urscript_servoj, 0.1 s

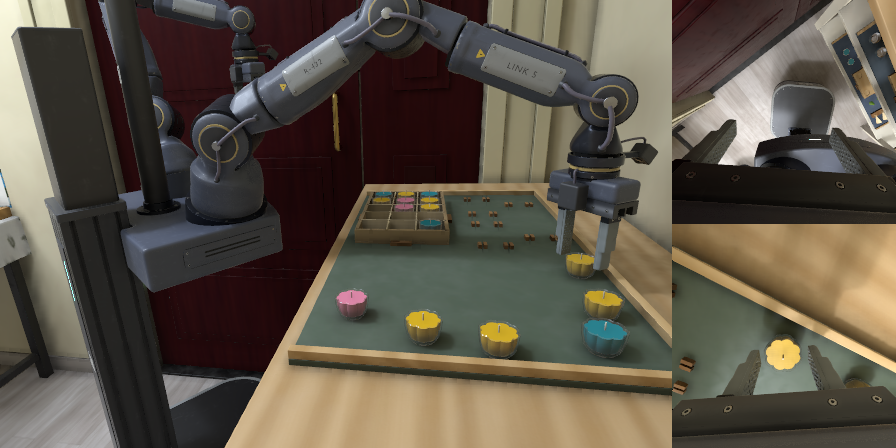R joints 46 47 -23 51 7 67 -42, 374 -698 896, 0 0 -100, -31 -95 0, 55. L joints -32 -2 -7 117 -19 75 32, 308 162 1097, 0 0 -100, 0 -100 0, 110. Torso joints 536. Base. Camera -286 -938 1166, 59 74 -32, 77 -63 -5
servoj([0.7967, 0.8192, -0.3971, 0.8898, 0.1188, 1.1667, -0.7417]) # right
rq_move(127) # right
servoj([-0.5636, -0.0312, -0.1201, 2.0380, -0.3309, 1.3056, 0.5588]) # left
rq_move(0) # left
set_torso([0.536])
set_base([0.000, 0.000, 0.0000])

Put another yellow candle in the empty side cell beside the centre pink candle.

rq_move(178) # right
set_base([0.000, 0.000, 0.0003])
